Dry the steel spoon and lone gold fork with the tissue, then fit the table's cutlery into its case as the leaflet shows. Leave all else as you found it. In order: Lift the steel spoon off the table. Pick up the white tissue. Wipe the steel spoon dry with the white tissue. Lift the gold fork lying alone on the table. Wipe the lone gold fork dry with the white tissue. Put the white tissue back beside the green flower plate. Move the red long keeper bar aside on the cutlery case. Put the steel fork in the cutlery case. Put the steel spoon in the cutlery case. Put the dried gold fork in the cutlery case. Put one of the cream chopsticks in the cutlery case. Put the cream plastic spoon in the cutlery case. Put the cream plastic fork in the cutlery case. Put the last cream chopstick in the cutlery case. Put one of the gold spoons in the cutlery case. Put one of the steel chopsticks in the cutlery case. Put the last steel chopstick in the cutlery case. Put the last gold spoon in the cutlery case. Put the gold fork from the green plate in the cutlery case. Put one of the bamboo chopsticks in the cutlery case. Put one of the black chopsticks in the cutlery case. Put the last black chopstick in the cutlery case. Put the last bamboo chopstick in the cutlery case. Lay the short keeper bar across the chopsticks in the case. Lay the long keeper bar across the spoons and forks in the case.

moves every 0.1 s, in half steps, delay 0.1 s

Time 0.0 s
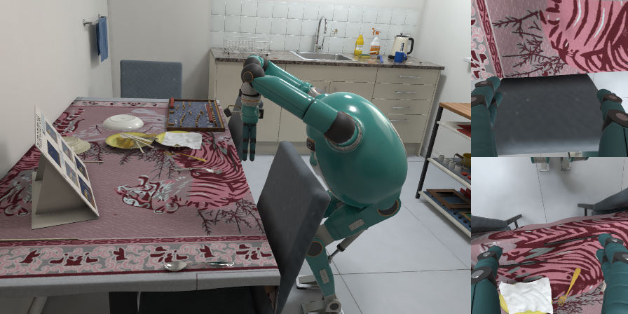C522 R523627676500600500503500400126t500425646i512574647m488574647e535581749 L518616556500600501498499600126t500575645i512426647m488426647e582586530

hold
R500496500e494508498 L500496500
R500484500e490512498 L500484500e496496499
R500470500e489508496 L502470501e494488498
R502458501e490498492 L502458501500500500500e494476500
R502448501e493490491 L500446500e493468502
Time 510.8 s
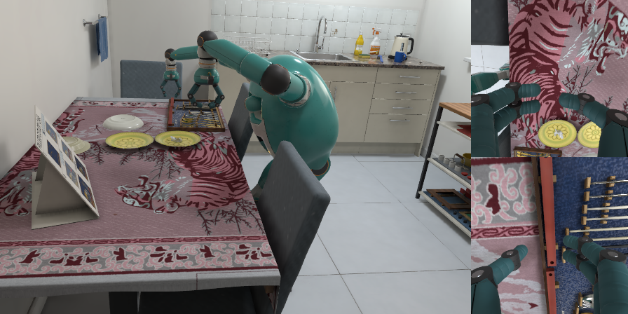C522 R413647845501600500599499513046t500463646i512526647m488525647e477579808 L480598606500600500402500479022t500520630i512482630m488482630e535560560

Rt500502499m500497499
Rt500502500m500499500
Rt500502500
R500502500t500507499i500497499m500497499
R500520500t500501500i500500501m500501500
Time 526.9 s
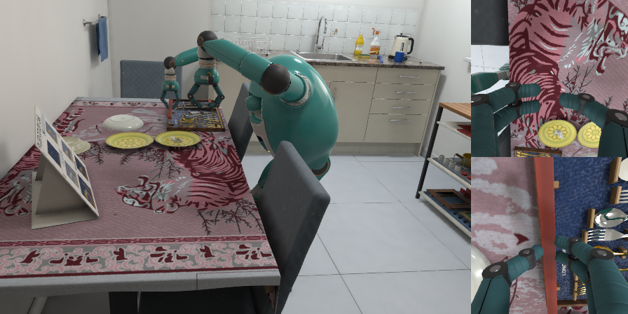C522 R424649790500600501599499514012t500484645i512514646m488513646e491567816 L480599606500600500402500479022t500520630i512482630m488482630e535559560

R626504508499498498500e575404501
R642508509498498496500
R640512508
R625514509498500496500
R601510508
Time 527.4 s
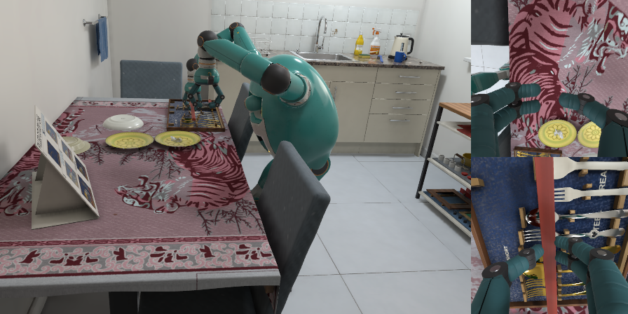C522 R455652792501600500599499514012t500485645i512514646m488514646e507547814 L480598606500600500402500479022t500520630i512482630m488482630e536559560

R571508506
R543506505
R519502501
R506500499499500498500
R500500500
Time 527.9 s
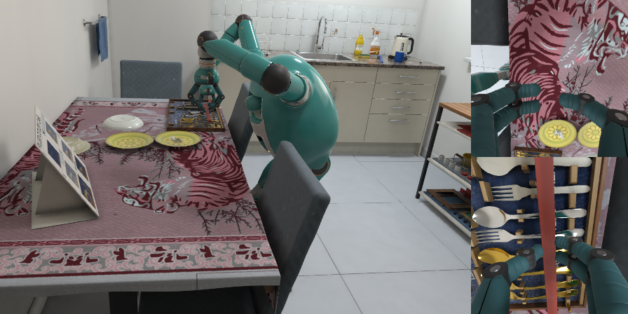C522 R472654793502600499599498514012t500485645i512514646m488514646e515538810 L480598606500600500402500479022t500520630i512482630m488482630e535559560

hold
R501500502
R513500502
R527502504
R537504506e520488494
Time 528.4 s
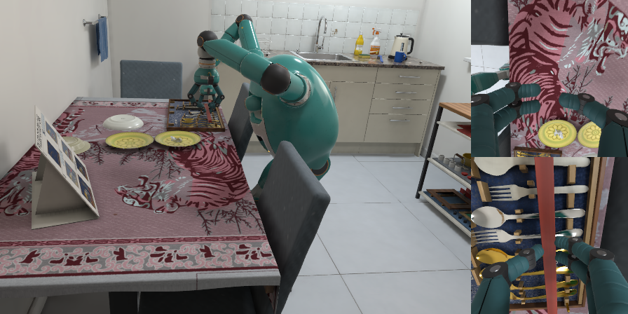C522 R473654794502600499599498514012t500485645i512514646m488514646e516537809 L480598606500600500402500479022t500520630i512482630m488482630e535559560

R541506505497502499500
R530506505
R517506502
R505506502
hold
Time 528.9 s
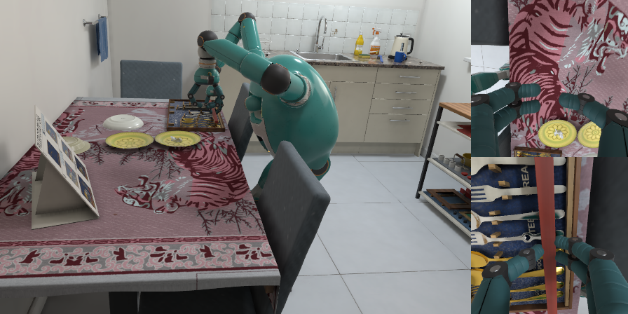C522 R481655795503600498599498513012t500485645i512514646m488514646e518535808 L480598606500600500402500479022t500520630i512482630m488482630e535559560

R500500500
hold
hold
R500504500
R500510500
R500512500
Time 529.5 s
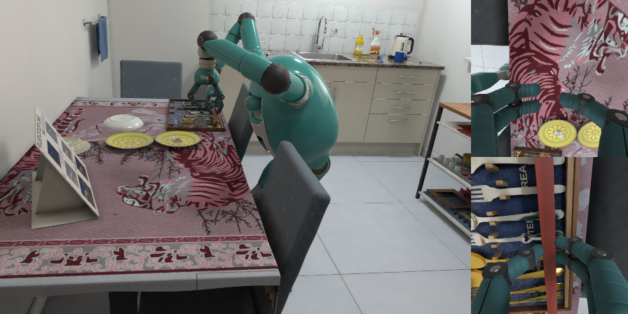C522 R481656795503600498599498513012t500485645i512514646m488514646e518535809 L480598606500600500402500479022t500520630i512482630m488482630e535559560

R500512500
R500496500
hold
hold
hold
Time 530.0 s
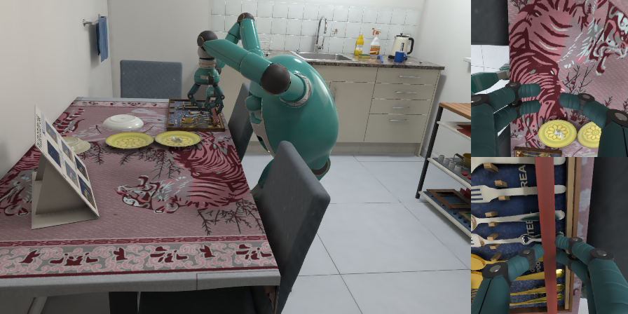C522 R481657795503600498599498513012t500485645i512514646m488514646e517536809 L480598606500600500402500479022t500520630i512482630m488482630e535559560

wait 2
R502498499
R502498499500498500500
R502498499
hold
R500502500
R499506498
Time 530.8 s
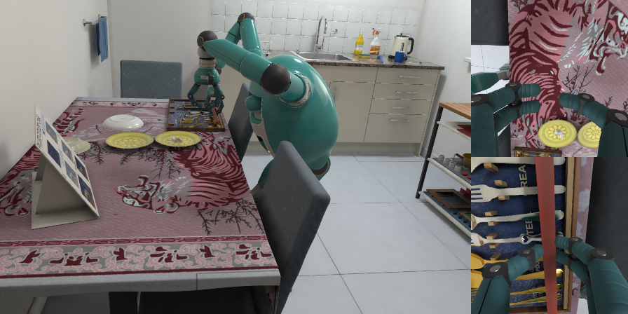C522 R481656795503600498599498513012t500485645i512514646m488514646e517535809 L480598606500600500402500479022t500520630i512482630m488482630e535559560

R499508498
R500510500
R502510499
R502510499
R499510498t500522490i500483493
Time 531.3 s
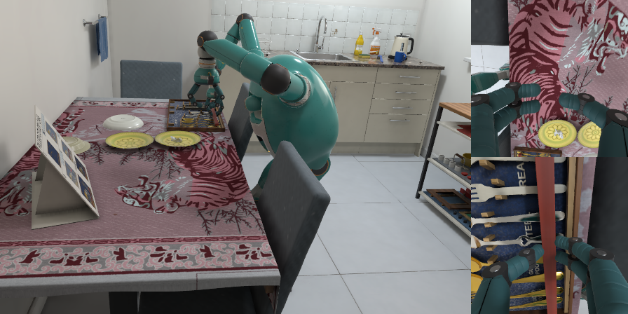C522 R481659795503600498599498513012t500485645i512514646m488514646e516537809 L480598606500600500402500479022t500520630i512482630m488482630e535559560

R499510498
R500510500
R502510499
R502508499
R500500500
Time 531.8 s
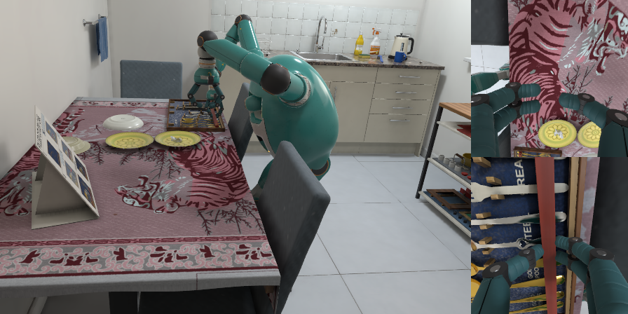C522 R481661795502600498599498513012t500485645i512514646m488513646e514538810 L480598606500600500402500479022t500520630i512482630m488482630e535559560

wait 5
Rt500512496i500491497m500491497
Rt500500501i500499500m500499500
R501500497t500499500i500501500m500501500
Rt500498500i500503500m500503500
R500502500t500497499i500504500m500504500
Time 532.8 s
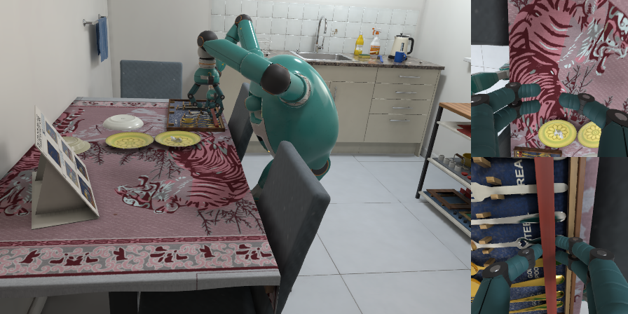C522 R481660795503600498599498513016t500482646i512515646m488515647e514538810 L480598606500600500402500479022t500520630i512482630m488482630e535559560

Rt500497499i500504500m500504500
hold
Ri500503500m500503500
Rt500499500
Rm500502500
R500496500
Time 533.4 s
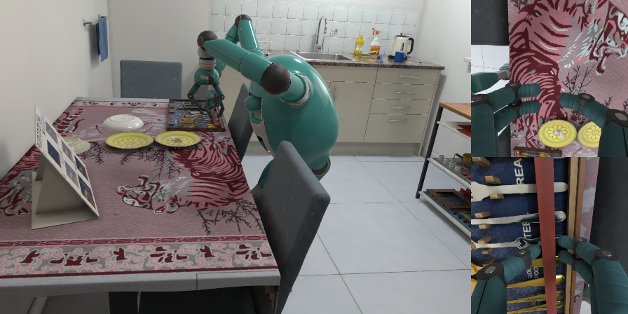C522 R481661795503600498599498513024t500479645i512520646m488520647e514538810 L480598606500600500402500479022t500520630i512482630m488482630e535559560

R500488500
R500476500
R500466500
R500458500
R499456498
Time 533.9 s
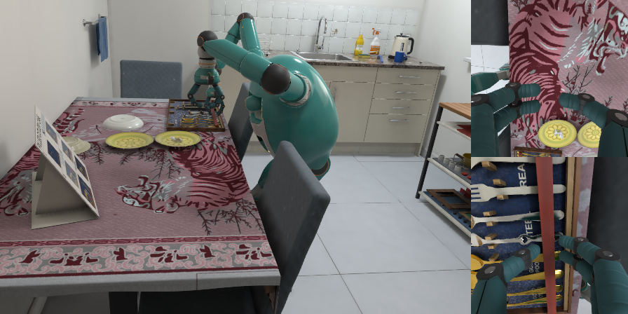C522 R481656795503600498599498513025t500479645i512521646m488521647e517535808 L480598606500600500402500479022t500520630i512482630m488482630e535559560

R500466500
R500486500500500500500
hold
hold
R500500500
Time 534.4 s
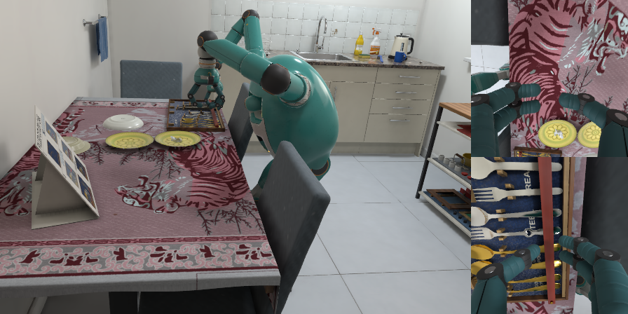C522 R481649795502600498599498514025t500479645i512521646m488521647e523531806 L480598606500600500402500479022t500520630i512482630m488482630e535559560

R498498501t500495500i500505500m500504500
R489486506500492500500t500487500i500513500m500513500
R476472510501482502500t500483500i500517500m500517500
R453450518502466504500
R432434529502450504500
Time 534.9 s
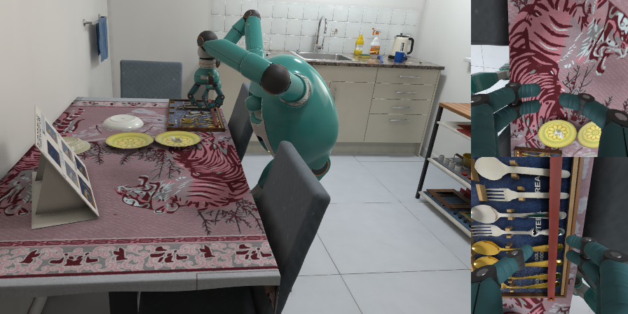C522 R478645796502600499597499523050t500466645i512533647m488533647e524531806 L480598606500600500402500479022t500520630i512482630m488482630e535559560

R413432537503436505500e509528525
R403438539503430505500m500501500
R400440541503428505500
R402440540505428504500
R410446536505434504500
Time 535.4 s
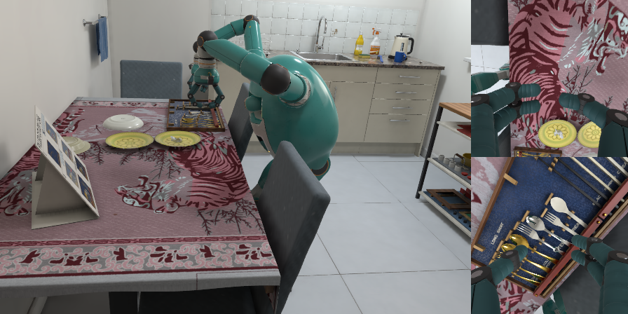C522 R454628806497600500567502574060t500461645i512538646m488538647e524538812 L480598606500600500402500479022t500520630i512482630m488482630e535560560

R422454532505442504500
R437466526504452503500
R450476522504462503500
R466486513504474503500
R480492508503484501500
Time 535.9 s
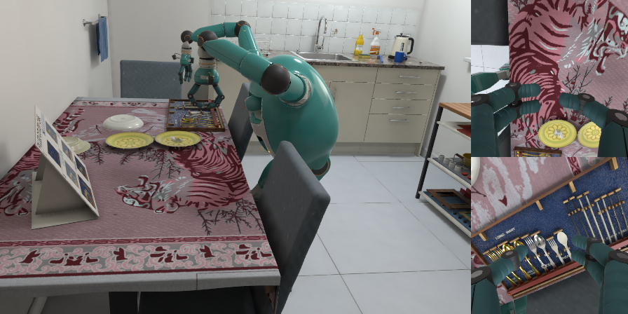C522 R435617814493600501525501597060t500461645i512538646m488538647e512547816 L480598606500600500402500479022t500520630i512482630m488482630e535559560

hold
R498500501501498502500
hold
R500500500
hold
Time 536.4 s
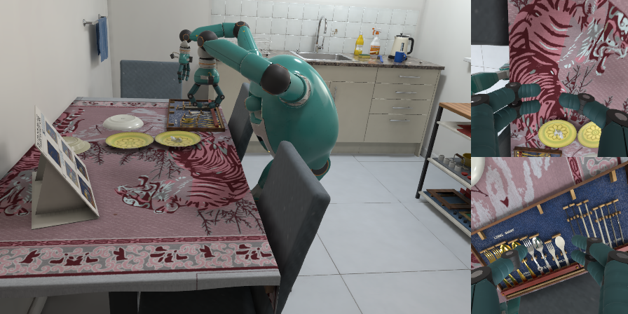C522 R434617814493600502522500598060t500461645i512538646m488538647e512547816 L480598606500600500402500479022t500520630i512482630m488482630e535559560

hold
hold
hold
hold
hold
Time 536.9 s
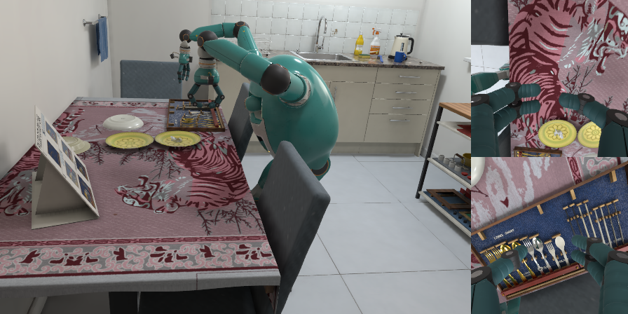C522 R434617814493600502522500598060t500461645i512538646m488538647e512547816 L480598606500600500402500479022t500520630i512482630m488482630e535559560

hold
hold
hold
hold
hold
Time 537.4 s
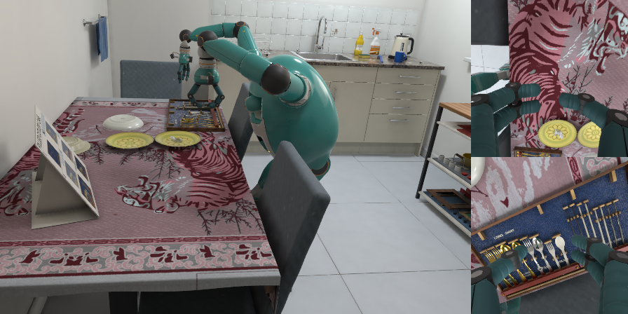C522 R434617814493600502522500598060t500461645i512538646m488538647e512547816 L480598606500600500402500479022t500520630i512482630m488482630e535559560

done
